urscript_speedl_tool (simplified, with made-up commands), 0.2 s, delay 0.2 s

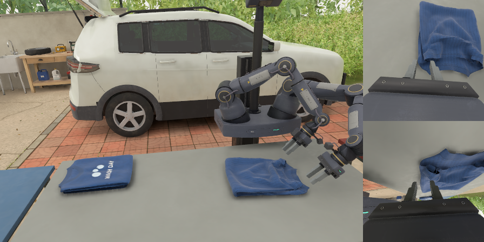R 509 668 1176, -69 72 -3, 1 -4 -100, 34. L 522 669 930, -69 72 8, 6 -5 100, 34. Base. Camera 747, -2 38 93, 100 5 0

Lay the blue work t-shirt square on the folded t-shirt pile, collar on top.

right: speedl(in_tool([-0.007, 0.013, 0.016, -0.05, -0.06, 0.11]), a=5)
right: rq_move(163)
left: speedl(in_tool([0.031, 0.003, 0.033, -0.06, 0.07, -0.09]), a=5)
left: rq_move(161)
set_base([0.000, 0.000, 0.00])
